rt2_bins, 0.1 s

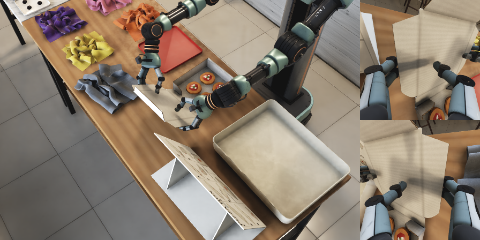R 786 -93 907, 52 51 -69, 32 -86 -40, 55, tips 0 -37 145, 12 36 147, -12 35 147. L 786 100 908, 52 -51 -69, -32 -86 40, 55, tips 0 36 145, 12 -36 146, -12 -35 146. Base. Camera 1319 762 2133, -35 -44 -82, -76 65 -3

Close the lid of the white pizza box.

0 127 128 137 117 130 135 154 128 131 127 128 127 127 128 126 128 126 129 138 140 130 120 152 128 125 128 128 129 128 128 129 128 128 128 128
